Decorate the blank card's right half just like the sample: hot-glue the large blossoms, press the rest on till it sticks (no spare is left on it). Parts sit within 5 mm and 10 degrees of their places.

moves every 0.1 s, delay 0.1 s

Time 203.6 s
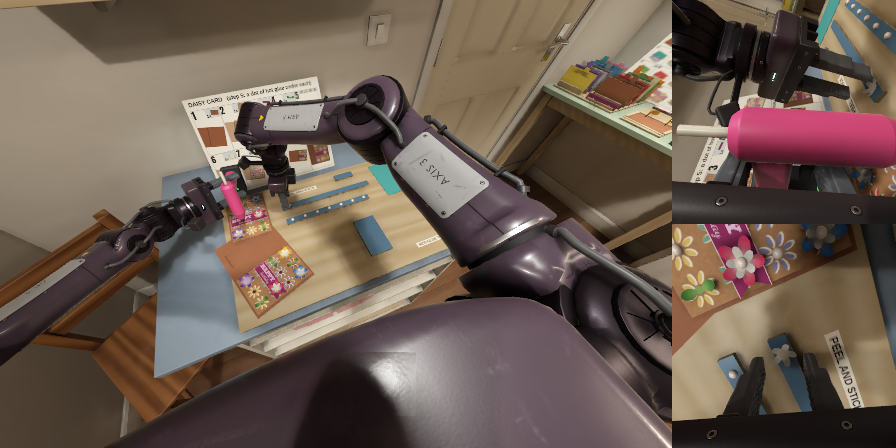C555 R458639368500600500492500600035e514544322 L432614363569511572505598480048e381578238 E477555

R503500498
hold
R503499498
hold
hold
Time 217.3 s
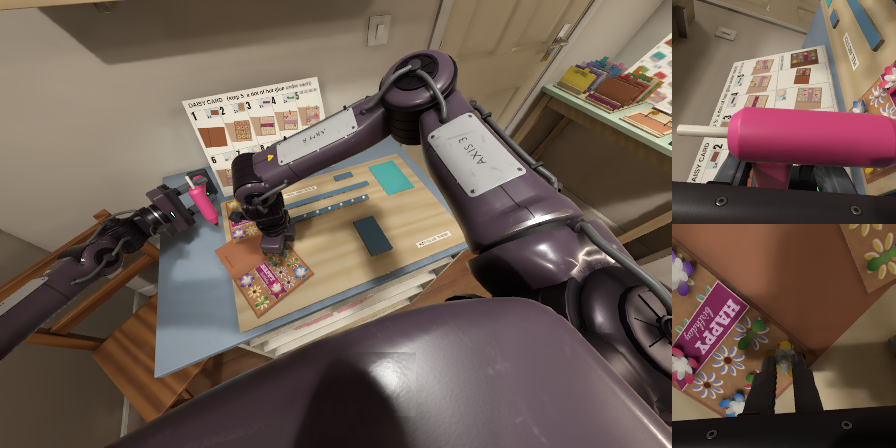C555 R462643325500600500505500600014e528539328 L411614360559511580508598481048e378577230 E477555

hold
R502500499
hold
R502500499
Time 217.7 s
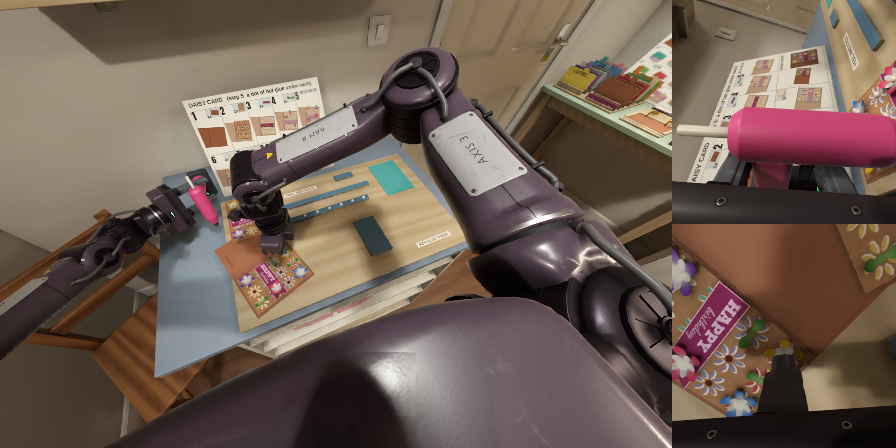C555 R462643325500600500505500600000e528538328 L411614360559511580508598481048e378577230 E477555

R501503499
R501507500
R502507500
R501506500
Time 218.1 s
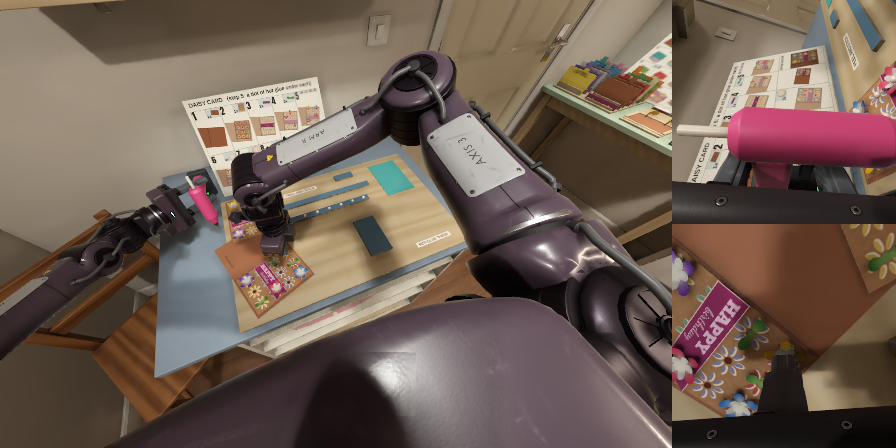C555 R462644325500600500505500600000e528540328 L411614360559511580508598481048e378577230 E477555

R501504499
R501506499
hold
hold
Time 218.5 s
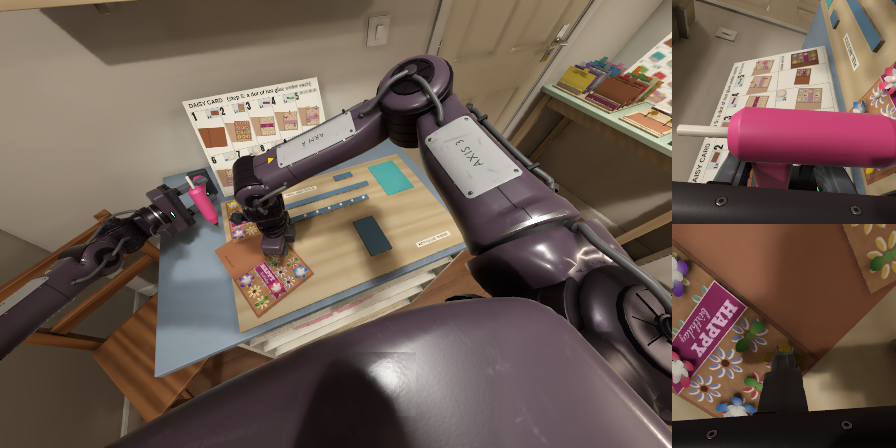C555 R462645325500600500505499600000e527540328 L411614360559511580508598481048e378577231 E477555

hold
hold
hold
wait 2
R502498499
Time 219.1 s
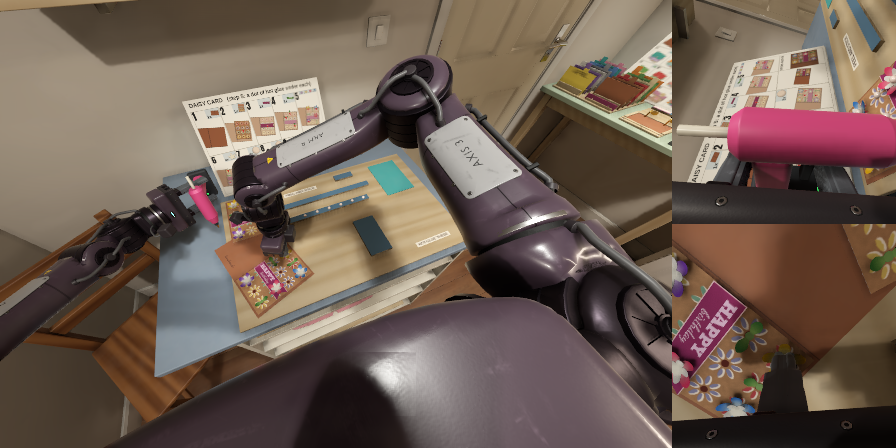C555 R462645325500600500505500600000e527540328 L411614360559511580508598481048e378577231 E477555

R502491501500501501519
R506486514
R512485527500502500500e510488501
R517489539500503500500
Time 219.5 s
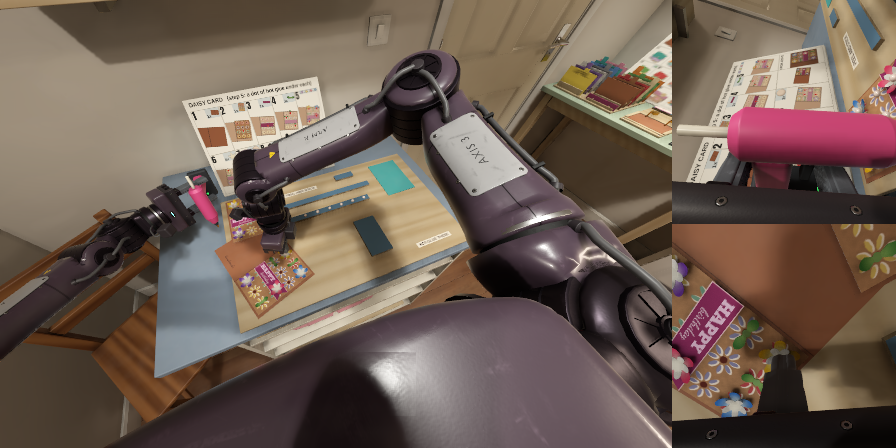C555 R463642327500600500506500600000e530539328 L411614360559511580508598481048e378577230 E477555

R518495545500503500500
R519499547500503500500
R517501545500503500500
R514502536500503500500
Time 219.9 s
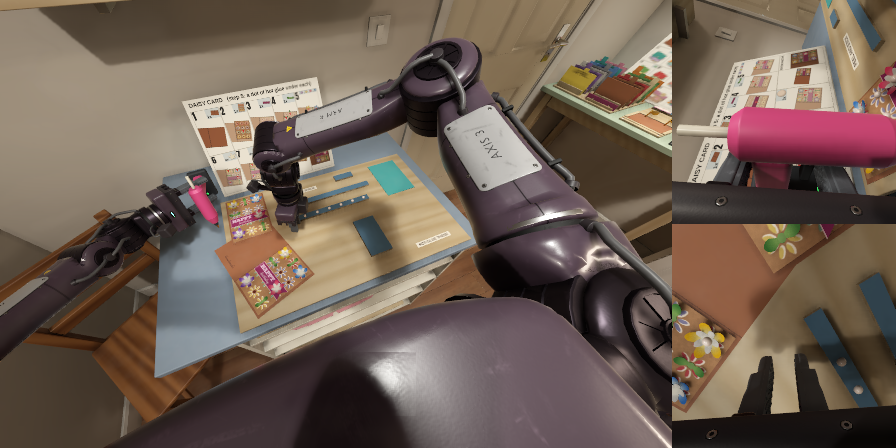C555 R471640349500600500511500599019e535537329 L411614360559511580508598481048e378577230 E477555

R510501523
R506500511
R503499503
hold
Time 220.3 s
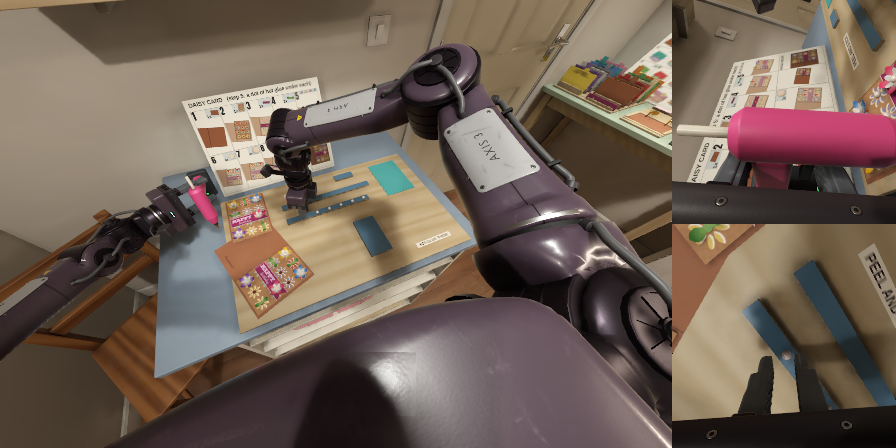C555 R474641358500600499513501599019e536538329 L411614360559511580508598481048e378577230 E477555

hold
R500504500
R500509501
R500512500500500501500
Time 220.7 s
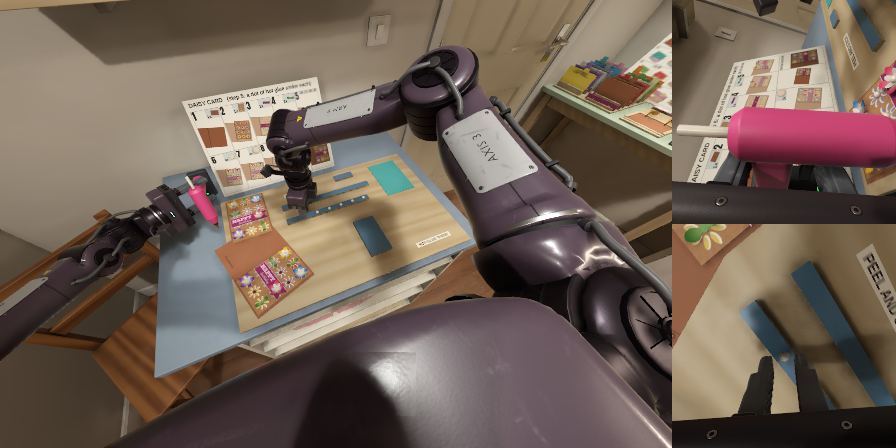C555 R474642359500600500513500599019e535539329 L411614360559511580508598481048e378577230 E477555

R501510499
R502505499
hold
hold
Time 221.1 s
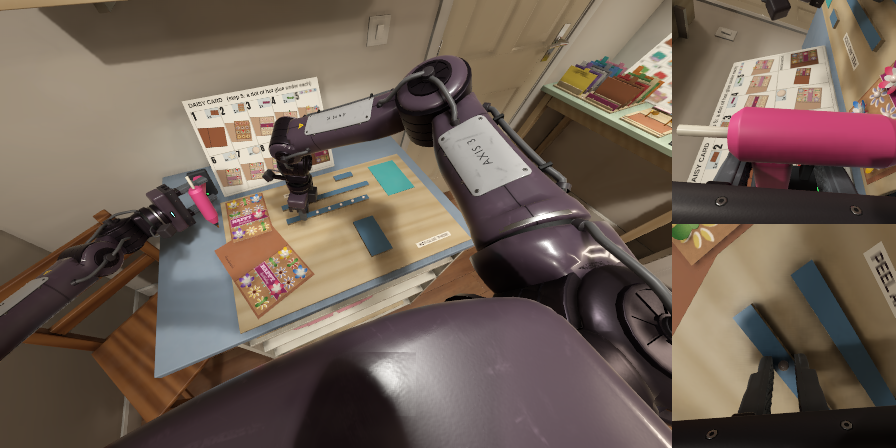C555 R474646359499600500513500599019e535541330 L411614360559511580508598481048e378577230 E477555

R501500499501500500489
hold
R501499499500500500500
hold
hold
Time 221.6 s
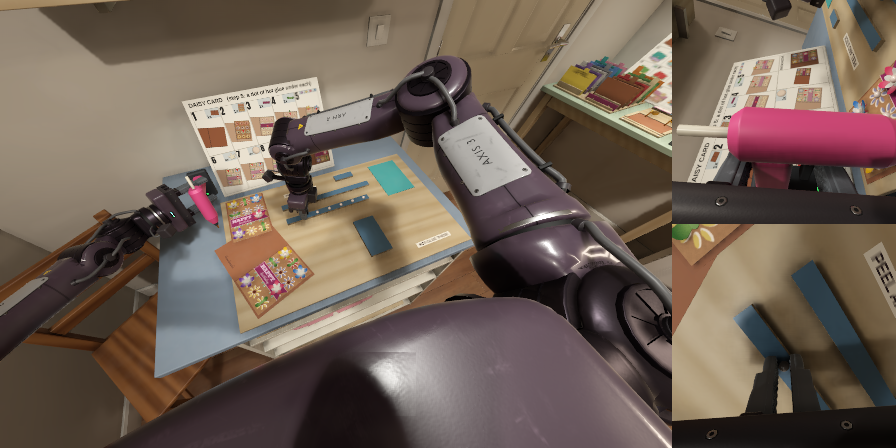C555 R474646359500600500513500599009e535541330 L411614360559511580508598481048e378577230 E477555

hold
R502493500500500500497
R502488497
R502488481500499500500e506491500
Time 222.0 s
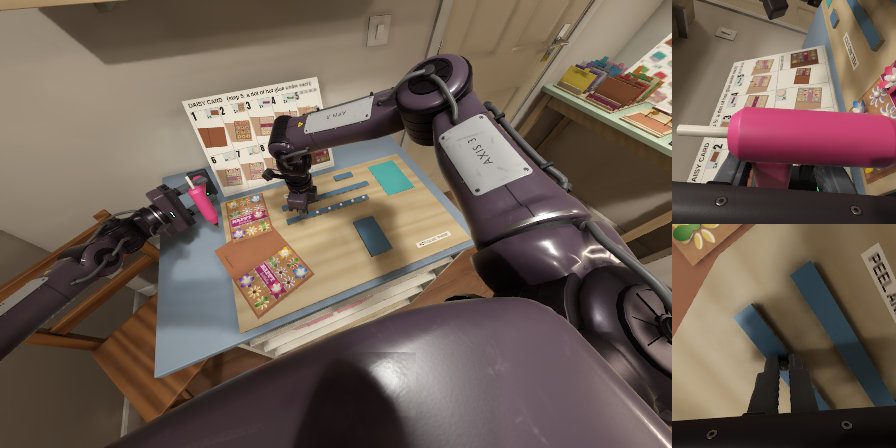C555 R474644359500600500513500599009e535541329 L411614360559511580508598481048e378577230 E477555

R502491464e508490500
R503493454500498500500e509492500
R503495449500497500500e507495500
R502496448e504498500
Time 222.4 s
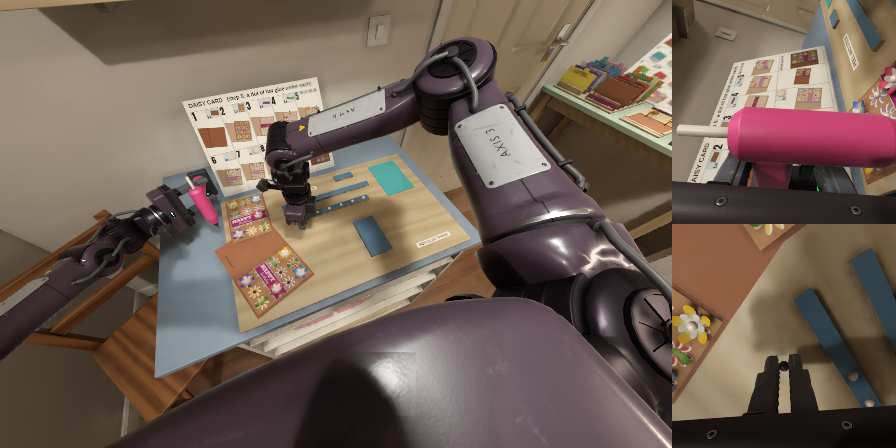C555 R474640343500600501510500599009e539536330 L411614360559511580508598481048e378577230 E477555

R502498448499498500500e500500500
R502500449499498500500e496503500
R502502452500498500500e493504500
R502502461500498500500e490504499
